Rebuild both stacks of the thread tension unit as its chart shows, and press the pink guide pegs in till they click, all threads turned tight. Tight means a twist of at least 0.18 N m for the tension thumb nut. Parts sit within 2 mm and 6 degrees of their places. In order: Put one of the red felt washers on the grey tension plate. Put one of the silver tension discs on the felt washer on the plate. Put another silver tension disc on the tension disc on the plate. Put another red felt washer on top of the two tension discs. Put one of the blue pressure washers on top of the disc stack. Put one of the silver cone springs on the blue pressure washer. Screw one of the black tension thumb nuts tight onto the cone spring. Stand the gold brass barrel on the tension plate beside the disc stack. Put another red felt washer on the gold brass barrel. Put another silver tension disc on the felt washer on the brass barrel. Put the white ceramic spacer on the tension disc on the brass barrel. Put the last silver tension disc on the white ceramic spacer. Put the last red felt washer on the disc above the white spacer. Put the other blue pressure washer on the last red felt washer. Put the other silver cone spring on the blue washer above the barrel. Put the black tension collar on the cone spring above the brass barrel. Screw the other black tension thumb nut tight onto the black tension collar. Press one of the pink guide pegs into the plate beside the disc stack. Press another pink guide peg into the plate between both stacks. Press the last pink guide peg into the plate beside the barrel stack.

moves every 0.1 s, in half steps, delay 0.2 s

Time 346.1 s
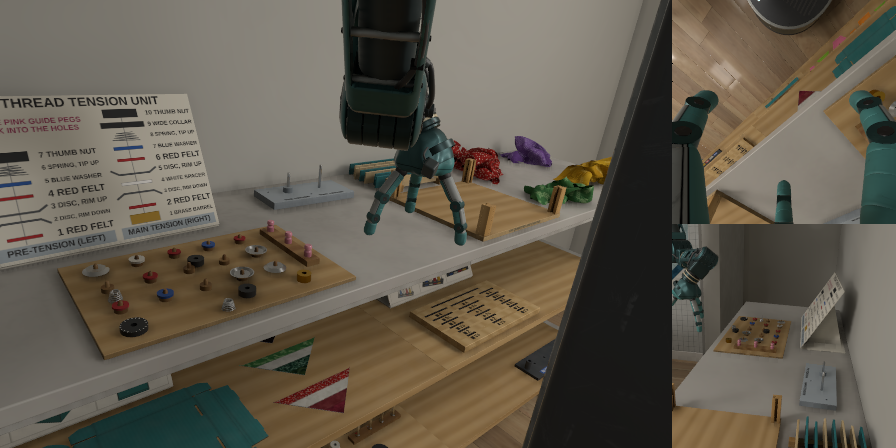C522 R541579440500600500417500556148t500416653i573542653m427542653e516525385

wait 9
R496500500500498500500
R473500506500490500500t500506500i495497500m505497500
R446502509500482500500t500512500i490494500m510494500
R416504512500472500500t500511500i490494500m510494500
R399506513500466500500t500509500i491495500m509495500
R389504509500462500500t500506500i491495500m509495500
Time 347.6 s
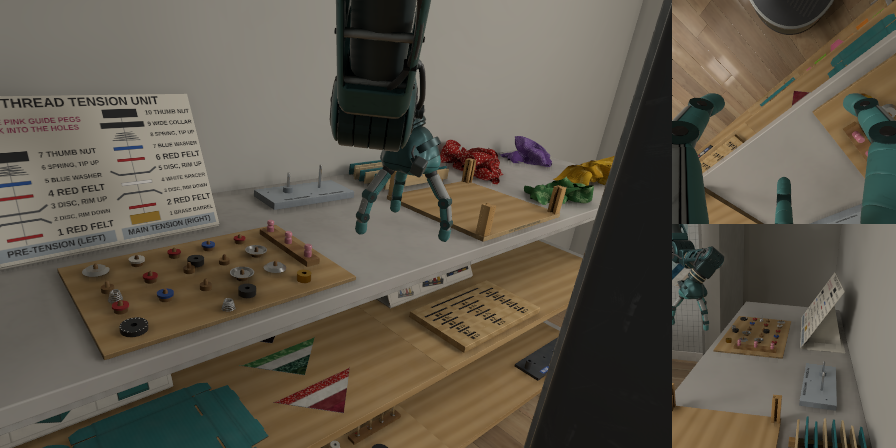C522 R533580441500600500413500548134t500425653i565538653m435538653e513525384

R390504502500462500500t500505500i491495500m509495500
R391504496500462500500t500505500i491495500m509495500
R392504492500462500500t500507500i491495500m509495500
R393504486499462502500t500508500i490494500m510494500
R392502482501462503500t500508500i490494500m510494500
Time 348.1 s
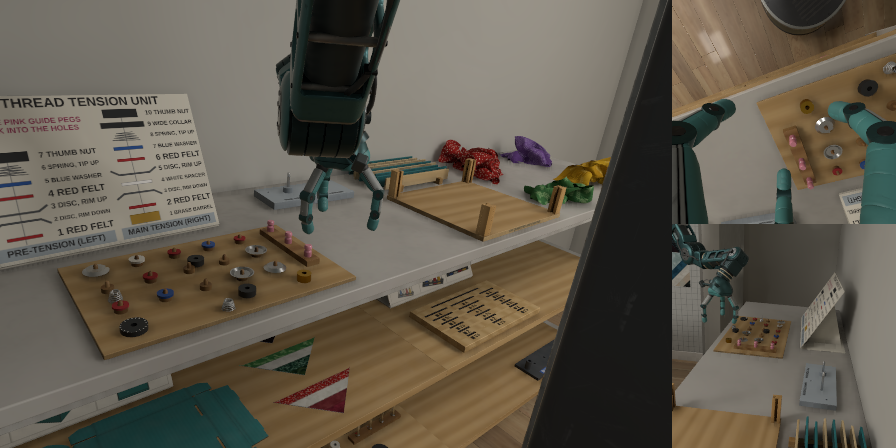C522 R504581442501600500401501515106t500435653i552530653m448530653e499528381

R395504476501462503500t500508499i490494498m510494498
R397502471500464500500t500508500i490494493m510494493
R398502464500464500500t500508500i490494489m510494489
R399502461499462502500t500510499i489494486m511494486
R404502456499462502500t500512493i490494490m510494490
